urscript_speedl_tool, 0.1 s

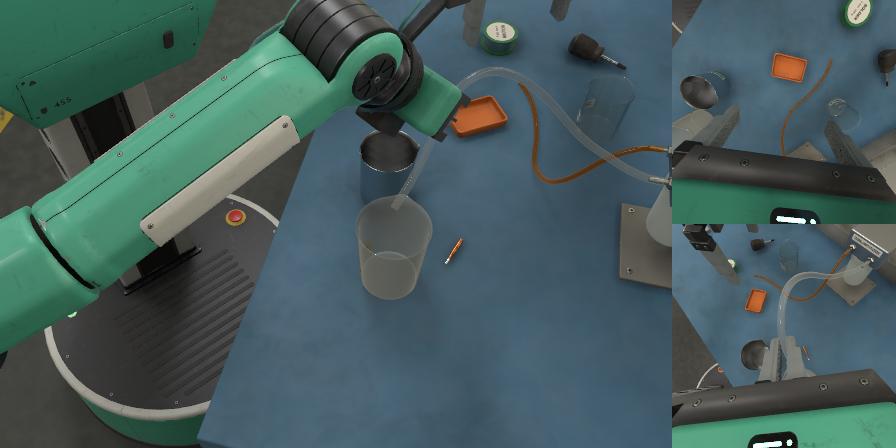R 102 507 504, 48 76 44, 68 -1 -73, 7. L 210 533 675, 0 100 1, 93 0 37, 110. Camera 744, -1 81 58, 100 1 0

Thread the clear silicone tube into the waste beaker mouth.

speedl(in_tool([0.001, -0.004, 0.002, 0.00, 0.00, 0.00]), a=5) # right
rq_move(253) # right
speedl(in_tool([0.000, 0.000, 0.000, 0.00, 0.00, 0.00]), a=5) # left
rq_move(0) # left
